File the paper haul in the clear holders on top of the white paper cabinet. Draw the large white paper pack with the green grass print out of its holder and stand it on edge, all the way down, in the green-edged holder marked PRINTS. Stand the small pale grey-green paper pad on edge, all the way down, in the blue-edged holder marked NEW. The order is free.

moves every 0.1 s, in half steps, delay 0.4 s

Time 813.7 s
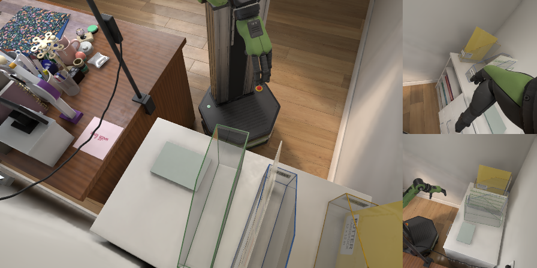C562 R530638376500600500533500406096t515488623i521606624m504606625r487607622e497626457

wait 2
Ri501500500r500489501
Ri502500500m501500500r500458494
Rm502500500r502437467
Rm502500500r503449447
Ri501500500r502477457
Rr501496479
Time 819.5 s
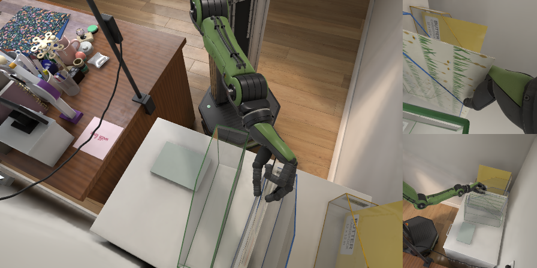C562 R522628281461537416588488454008t516535625i524560625m506558626r490540567e498611402

Rt502517493i498494497m500492495r500500498
Rt504530485i497487493m499485491r500500497
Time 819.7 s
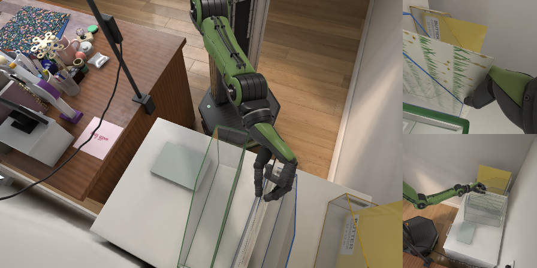C562 R522628281461537416588488454003t515538625i524557625m506555626r490540567e498611402

Rt505538478i496482490m498480488
Rm498481489r500500497
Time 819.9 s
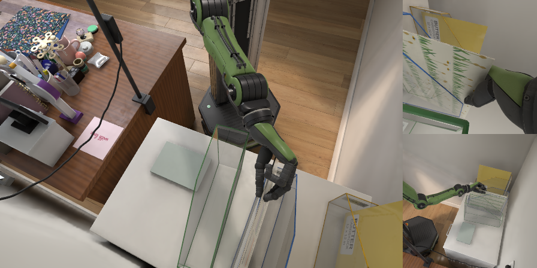C562 R522628281461537416588488454001t515539625i524555626m506554626r490540567e498611402

R502496501r500500497
R504486498502500501500
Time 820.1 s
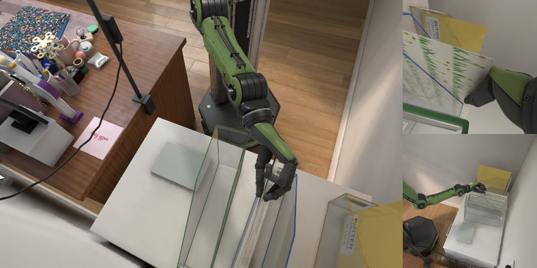C562 R522628281461537416588488454000t515540625i524554626m506554626r490540566e498611402

R506472494502500504500r500500497
R508454491503500507500
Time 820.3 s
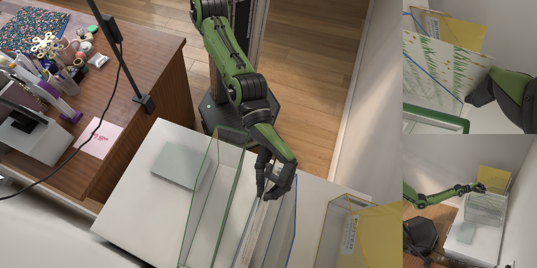C562 R522628281461537416588488454000t515541624i524554625m507554625r490540564e498611402

R511440490502500508500r500501497
R514420488504500509500
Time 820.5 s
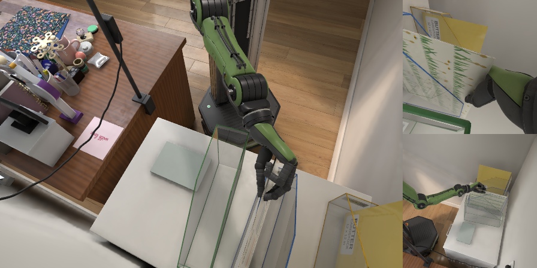C562 R522628281461537416588488454000t515542624i518553624m506553625r490540563e498611402

R516404489505500510500
R518390490504500509500t504536479i502481491r500501498
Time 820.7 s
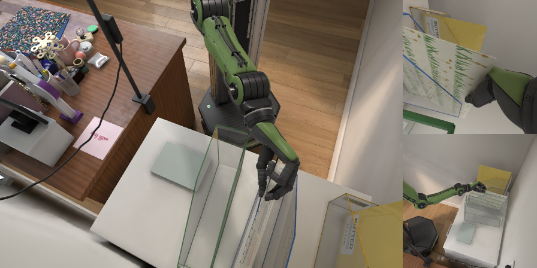C562 R523626281460537416588490453000t515542624i518554624m506553625r490540561e499610401

R517390492503500507500
R515388495
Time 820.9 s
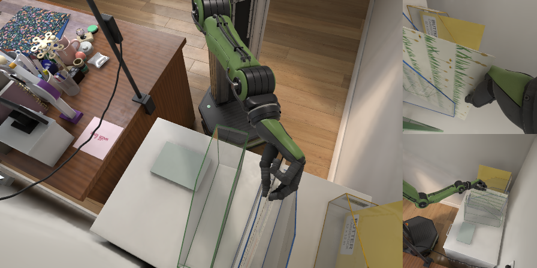C562 R524620280459537417588493453000t515542624i518554624m506553625r490540559e500609399

R513388498t503535480i500482492r500501499
R509388501
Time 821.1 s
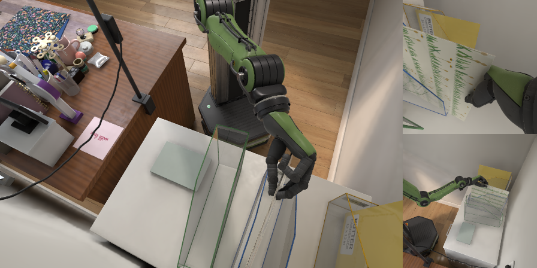C562 R525614279458537417588496453000t515542624i518554624m506553625r490541558e502607396

R505388503500502500500
R500388507498502499500i496485493
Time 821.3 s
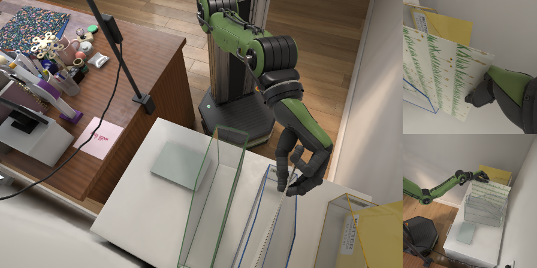C562 R527603278457537418588499453000t515542624i519554625m506553625r490542557e504604392

R495390511498504499500
R486392515
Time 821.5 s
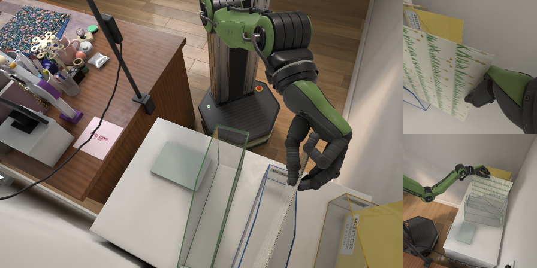C562 R528588277456537418588500453000t515542624i521554625m506553625r490542556e506601387

R476392520499506502500t502535480i497483492
R461400525499508502500
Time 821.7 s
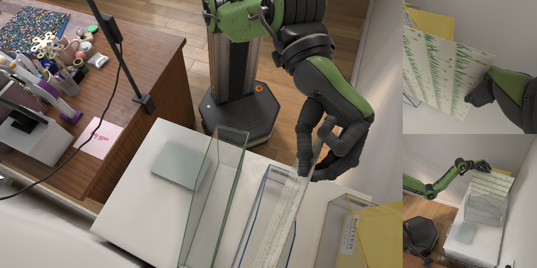C562 R529577277456537418588500452000t516542624i525553625m506553625r490543556e508597383

R448410532500512500500
R436426536500514500500
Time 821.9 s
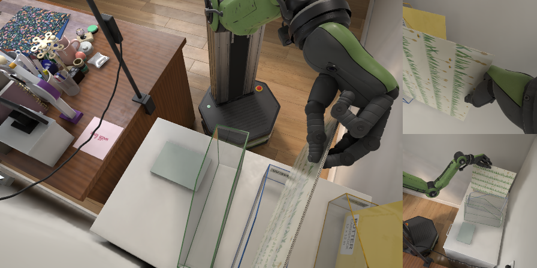C562 R529566278455537419587499452000t516542624i523554625m506553625r490543556e509593379

R431444540500516500500
R433472537500516500500
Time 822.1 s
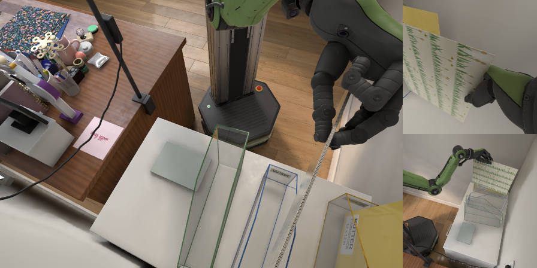C562 R528558280454537419587500451000t516542624i522555625m506553625r490543556e510588375

R441496532500516500500
R449526525499512502500
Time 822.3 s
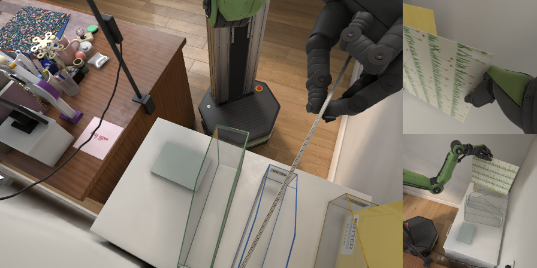C562 R522546283450537421585500447000t516542624i522554625m506553625r490543556e508584371

R458546519498510503500t501535480
R471556513500506504500
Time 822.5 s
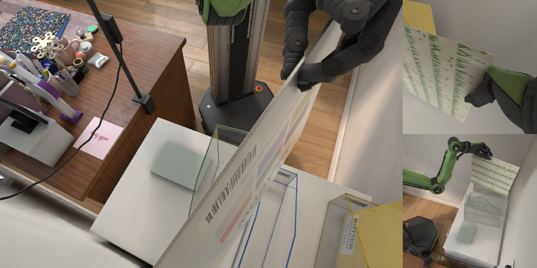C562 R515540287446537424582500442000t516542624i522554625m506553625r490543556e504581369

R481550507499502506500
R493532503
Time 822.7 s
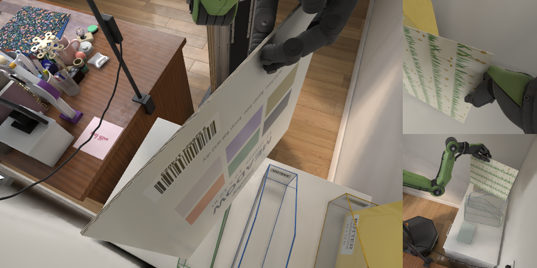C562 R509539291443537427578500438000t516542624i522554625m506553625r490543556e500581370

R499512502
hold
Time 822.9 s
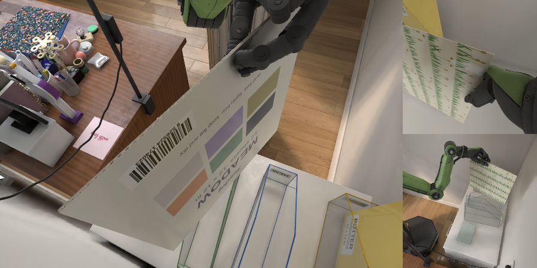C562 R504544293440536429576500435000t516542624i522554625m506553625r490543556e494585373

hold
hold
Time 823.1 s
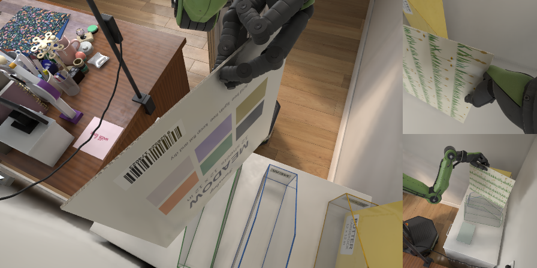C562 R502549293438535429576502435000t516542624i522554625m506553625r490543556e491588376

hold
R493502503504500509500t500535480
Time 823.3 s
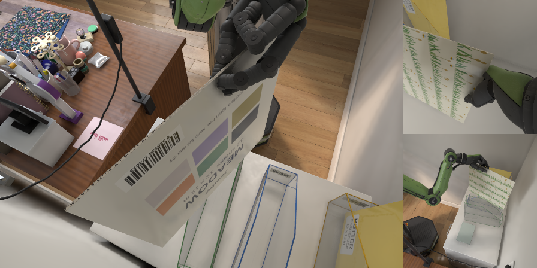C562 R502551293438534429576502435000t516542624i522554625m506553625r490543556e490589377

R491510504507498519500
R498526503508494521500
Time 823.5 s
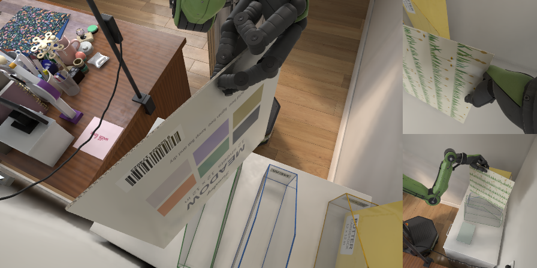C562 R502551293438534429576502435000t516542624i522554625m506553625r490543556e490589377

R513542501506490518500
R523554497503488511500
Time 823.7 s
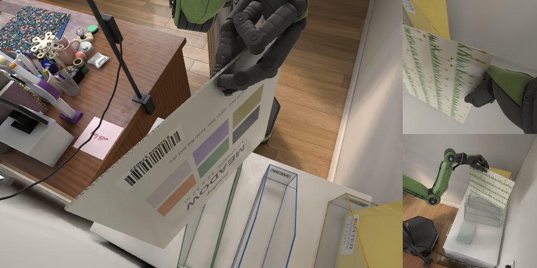C562 R502551293438534429576502435000t516542624i522554625m506553625r490543556e490589377

R524558491500490507500
R510558483498494503500
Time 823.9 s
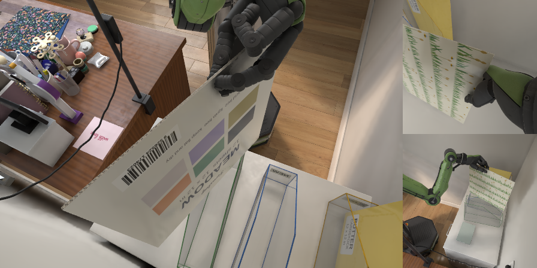C562 R501552294437533430576508436000t515542624i522554625m506553625r490543556e490589377

R493556477495496501500
R482558484488498500500
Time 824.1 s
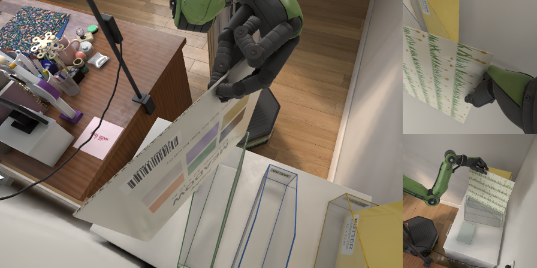C562 R501556294437530428577515438000t515542624i522554625m506553625r490543556e490592379

R479562499484494500500
R486562522484492495500
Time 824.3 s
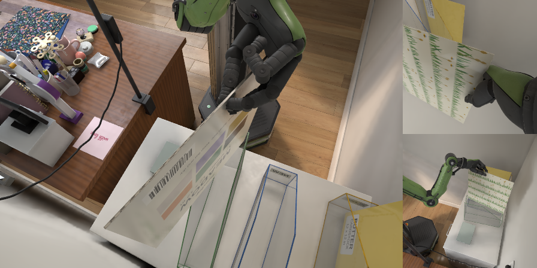C562 R504562293439529426579517441000t515542624i522554625m506553625r490543556e491595382

R493558538487490494500
R500558542491490495500t499535481
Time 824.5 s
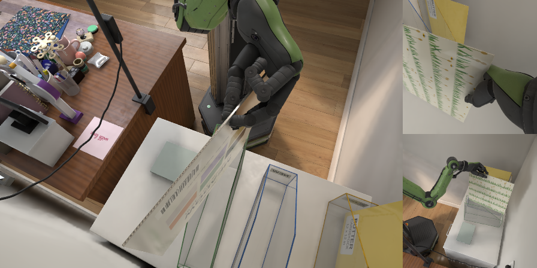C562 R504567290440528425580516442000t515542624i522554625m506553625r490543556e489597385

R503560534496490495500
R502558515498492496500
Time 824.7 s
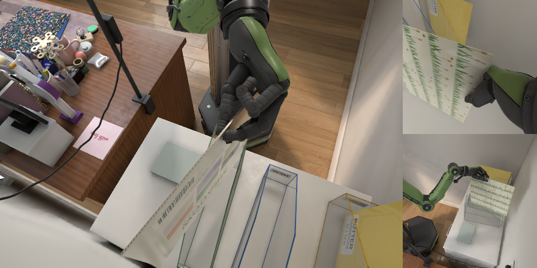C562 R502574289441524423581513443000t515542624i522554625m506553625r490543556e484601390

R500550500498494499500
R500532496
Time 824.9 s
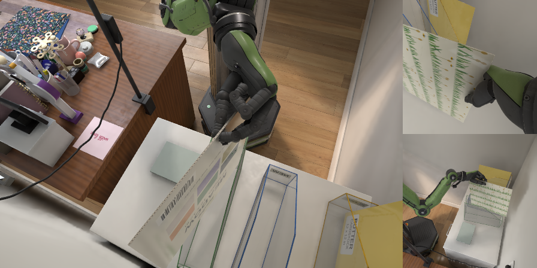C562 R501579292444522420583509444000t515542624i522554625m506553625r490543556e478604397

hold
hold
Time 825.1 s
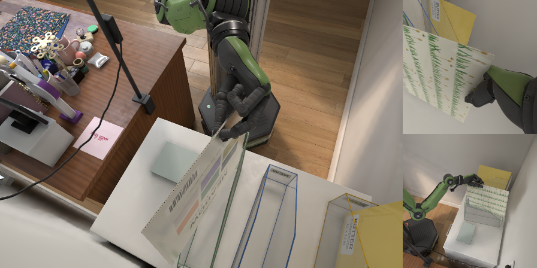C562 R501586297448521417585506448000t515542624i522554625m506553625r490543556e474606404

hold
R500498500
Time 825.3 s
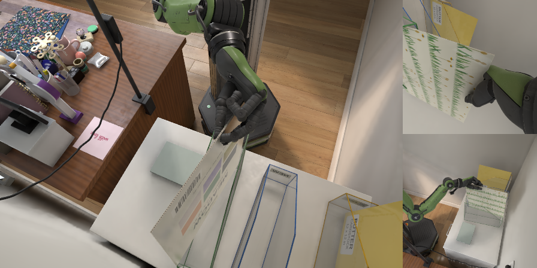C562 R501592297450521416586505450000t515542624i522554625m506553625r490543556e473607407

hold
R499508497500500500500
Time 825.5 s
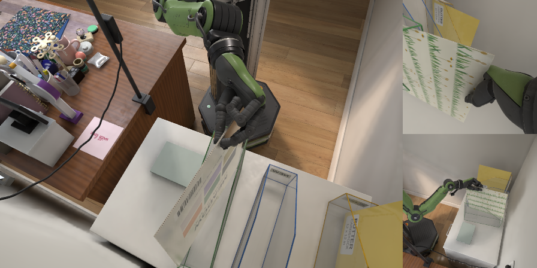C562 R501594296450521416587505450000t515542624i522554625m506553625r490543556e473607407

R501524494
R502538492502498501500
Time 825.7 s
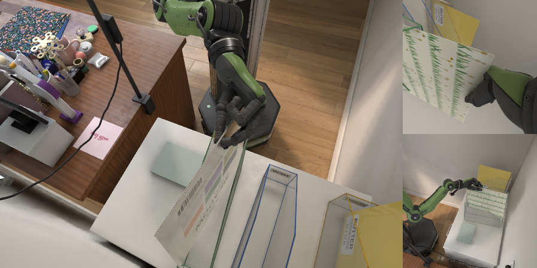C562 R501594296450521416587505450000t515542624i522554625m506553625r490543556e473607407

R501540494503500502500
R499542495504500500500t498535480m499483490
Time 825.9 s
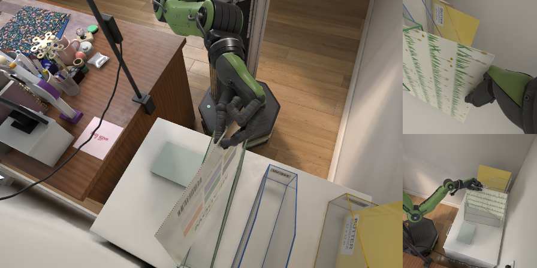C562 R501594296450522416587505450000t515542624i522554625m506553625r490543556e473607407

R492544493507502497500
R491546492505502496500
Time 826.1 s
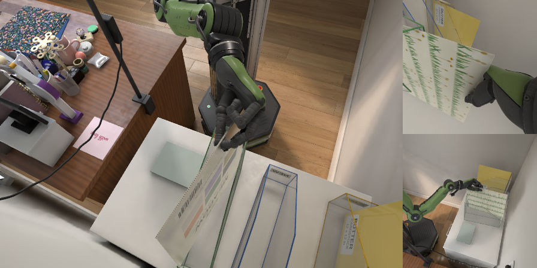C562 R501595296451522416587505450000t515542624i522554625m506553625r490543556e474608408

R492546490504502498500
R496550491503500499500
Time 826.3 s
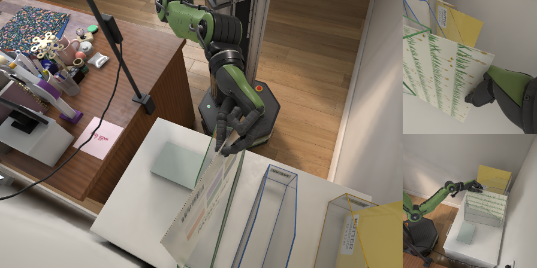C562 R502600295451523416587507451000t515542624i522554625m506553625r490543556e475608409

R499550490503500499500
R501550494503500499500
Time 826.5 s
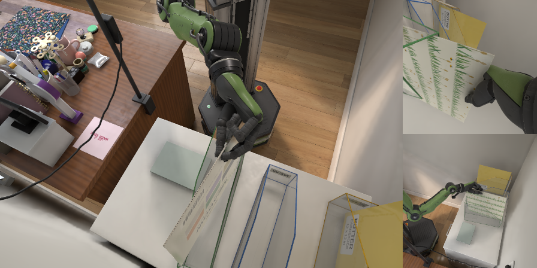C562 R501605294451525417587507451000t515542624i522554625m506553625r490543556e475609409

R500548496503500499500
R497542498501500498500
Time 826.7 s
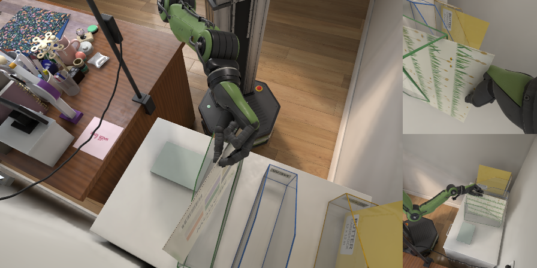C562 R500610293451527417587507450000t515542624i522554625m506553625r490543556e476609410

R496532500502502497500
R493520503503504495500
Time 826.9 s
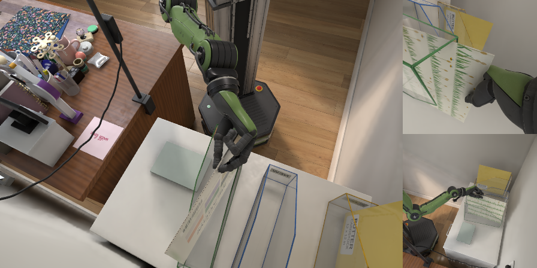C562 R500616292451528418587507451000t515542624i522554625m506553625r490543556e477610410

R491512506506504494500
R493506508506504494500
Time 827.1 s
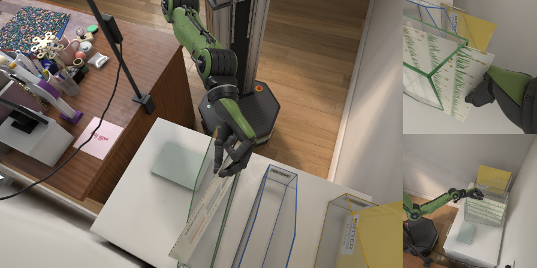C562 R500621292451530418587508451000t515542624i522554625m506553625r490543556e478611410

hold
hold
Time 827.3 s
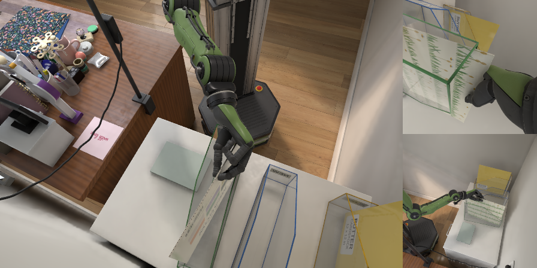C562 R499625291451531418587507451000t515542624i522554625m506553625r490543556e479611411

hold
R498498499500500500500t498519492i499491496m499491495
